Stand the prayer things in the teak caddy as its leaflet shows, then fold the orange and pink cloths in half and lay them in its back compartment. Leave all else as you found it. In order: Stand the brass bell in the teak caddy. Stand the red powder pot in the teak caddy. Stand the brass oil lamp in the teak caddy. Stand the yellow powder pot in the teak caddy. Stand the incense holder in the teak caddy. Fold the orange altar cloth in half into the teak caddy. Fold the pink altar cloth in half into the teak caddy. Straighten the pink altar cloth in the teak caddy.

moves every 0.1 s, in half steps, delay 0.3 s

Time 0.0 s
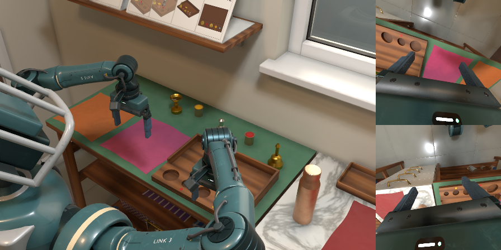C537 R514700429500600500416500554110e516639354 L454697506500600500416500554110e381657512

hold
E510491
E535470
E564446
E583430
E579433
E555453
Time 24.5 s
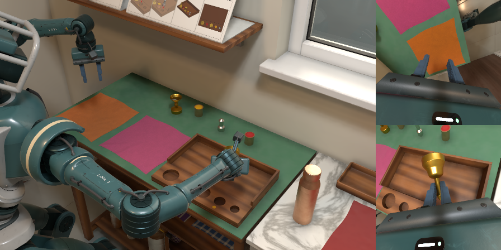C537 R531724494511571570599500485011e471677404 L409696582500600500402500479044e338656602

R495496501498494499500
R490492501495486497500
R484490500490476497500
R479490499486470496500
R477488500484466495500
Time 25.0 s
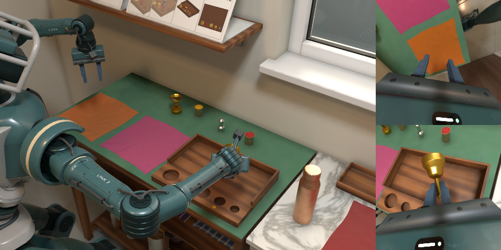C537 R530723494510571569599500486011e471677404 L409696582500600500402500479044e338656602

R474486501484464495500
R476486497484464495500
R476486497486464496500
R476486497486466496500
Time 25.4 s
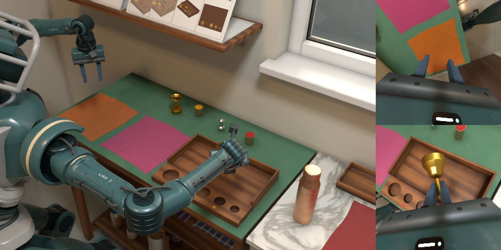C537 R526721494499577563600496507011e473677407 L409696582500600500402500479044e338656602

R475486499484466495500
R476486497483464497500
R476486497483464497500
R476488497484464495500
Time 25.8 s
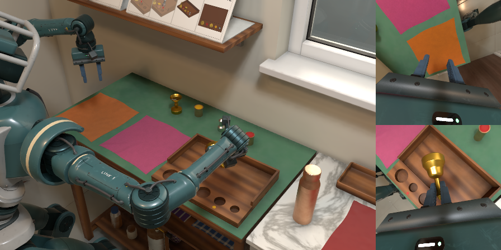C537 R521718493486584552594495532011e476677411 L409696582500600500402500479044e338656602

R479488497485466494500
R480492498486464492500
R485494498490464489500e509490517
R488496497492464486500e503490511
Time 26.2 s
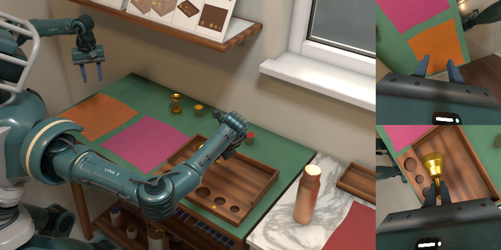C537 R516715493478590537583498556011e480676416 L409696582500600500402500479044e338656602

R490496497493466484500
R490498497492466486500
R489498498492464486500
R489498498492464486500
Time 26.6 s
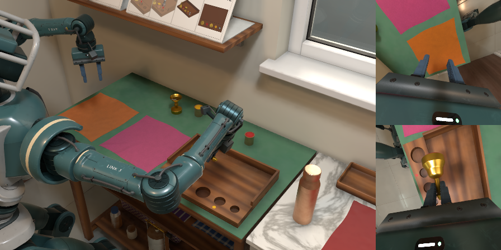C537 R513714492477595523566497575011e481675420 L409696582500600500402500479044e338655602

R491496499493464484500
R492496498493464484500
R491498499493464484500
R489498498494466487500
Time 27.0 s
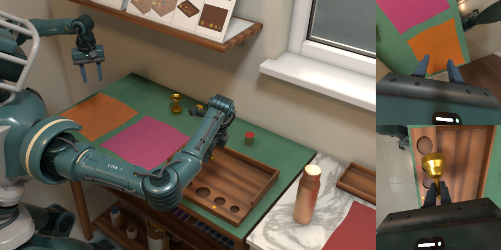C537 R510714491484598512544496590011e482675421 L409696582500600500402500479044e338655602

R491498499494466487500
R491498499495464485500
R492496502497464485500
R492496502502466485500
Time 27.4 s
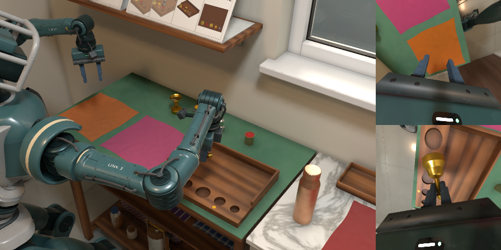C537 R509713491493600504519497598011e483674422 L409696582500600500402500479044e338655602

R492496502505466484500
R492498502506464485500
R491496504506464485500
R491496504506466485500
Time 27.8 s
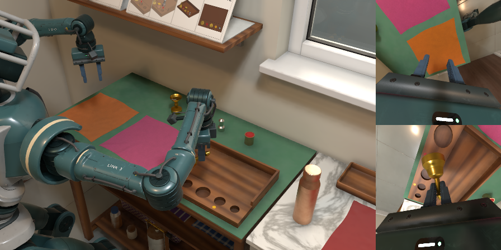C537 R507713491503600502493498600011e482674421 L409696582500600500402500479044e338655602

R491496504506464485500
R491496504506464485500
R490496506506464485500
R490496506506466485500
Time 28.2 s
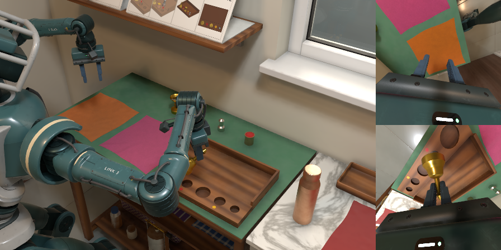C537 R505712492514599509468496595011e480675417 L409696582500600500402500479044e338655602

R490498506508466486500
R490498506508464486500e480508474
R490496506509464485500e481510473
R483496509513466487500e475514471 Le500502500
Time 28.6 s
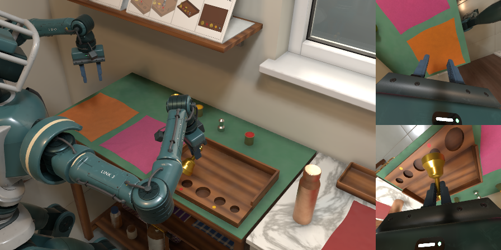C537 R503712493521596518444497583011e477675412 L409696582500600500402500479044e338655602

R479496511518468490500
R477498512523470493500
R477500512523470493500
R475500511523470493500
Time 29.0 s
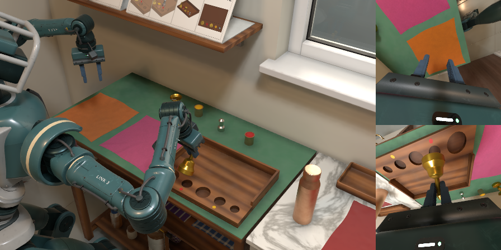C537 R501711494525592531425499566011e472677406 L409696582500600500402500479044e338656602

R475498511523468493500
R475498511525468494500
R474498513525470494500
R474500513523470493500
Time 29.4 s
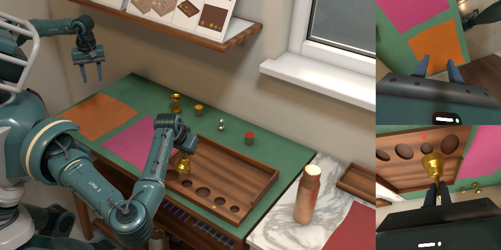C537 R496711497522584550412495547011e465679398 L409696582500600500402500479044e338656602

R475498511523468493500e472520481
R476500509523468493500
R477502507523468493500
R479504508523470493500
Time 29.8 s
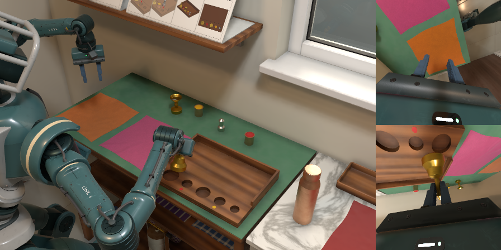C537 R490711500513573568404493525011e458682393 L409696582500600500402500479044e338656602

R480506507521472492500
R481518505516478493500
R481530505509486496500
R486538504505492499500
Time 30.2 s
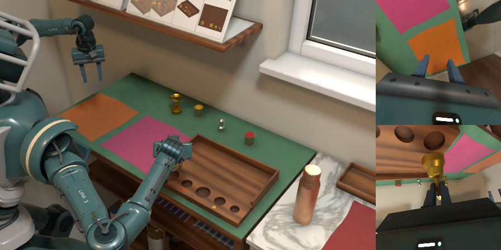C537 R486711502499560580400496502011e453685390 L409696582500600500402500479044e338656602

R493540500
R498528499
hold
hold
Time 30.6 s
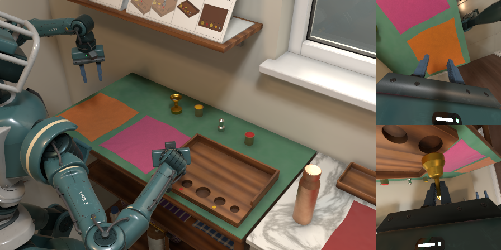C537 R482717503492553585400500490011e452688390 L409696582500600500402500479044e338656602

hold
R499502497e497508501
R499506497
R500508496
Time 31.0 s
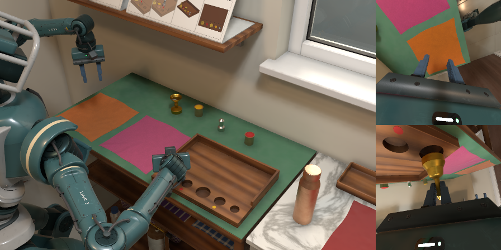C537 R482720503491553585401500490011e452688390 L409696582500600500402500479044e338656602

R500510496
R501512498
R500512500
R500512500
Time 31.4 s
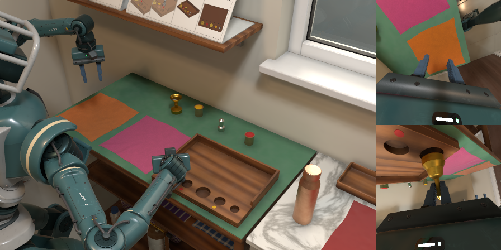C537 R482721502491553585401500490011e451689390 L409696582500600500402500479044e338656602

R500512500
R500510500
R500510500
R498510499
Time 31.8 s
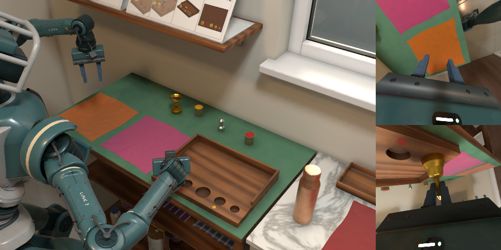C537 R482724502491553585401500490011e451689390 L409696582500600500402500479044e338656602

hold
hold
hold
R500502500498500499519
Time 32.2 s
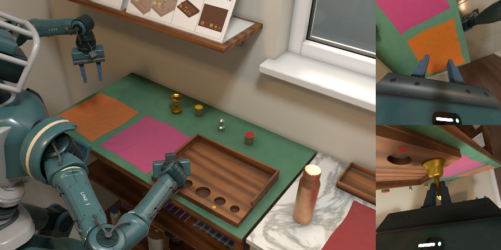C537 R482726502491553585401500490011e451689390 L409696582500600500402500479044e338656602

hold
hold
hold
hold
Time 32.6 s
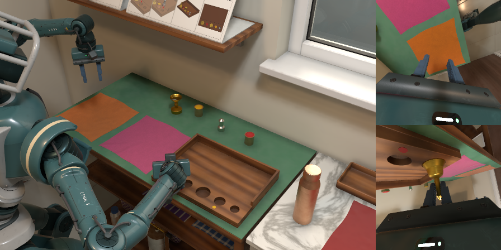C537 R482727502492553585400500490017e451689390 L409696582500600500402500479044e338656602

hold
R500494496
R503478483
R506460474
R515444471499502502500
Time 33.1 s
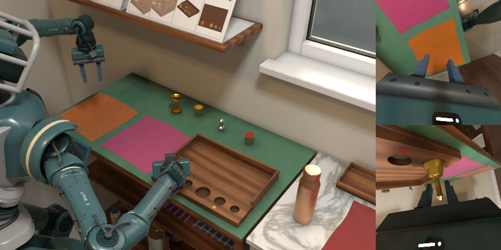C537 R482727502492553584400500490030e451689390 L409696582500600500402500479044e338656602

R528440484496508502500
R553442513489518503500
R574452544484526504506e576468540
R587466561481530505500
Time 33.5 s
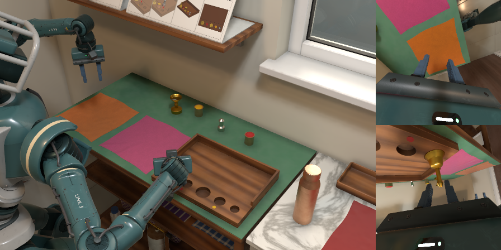C537 R484717497493553584400500491030e447689388 L409696582500600500402500479044e338656602

R591480566481532505511
R592494568480534507500
R594502569480534507509
R595506568481534505500
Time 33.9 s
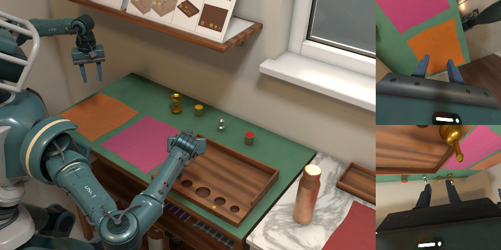C537 R499709505505563577401497510040e460683395 L409696582500600500402500479044e338656602

R594508565479534504509
R594508565478534506500
R591516566478532506500e548472615
R591532563479532504500e540476621
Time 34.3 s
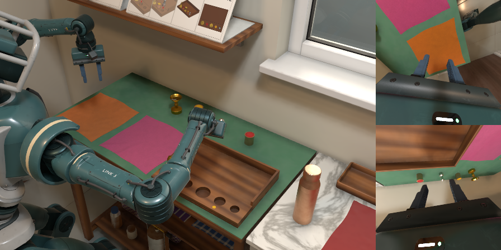C537 R519709520519574565406495533058e477676413 L409696582500600500402500479044e338656602

R585546557482530503500e529484617
R572562552484526504500
R557562541487518502503
R538556530493510500500
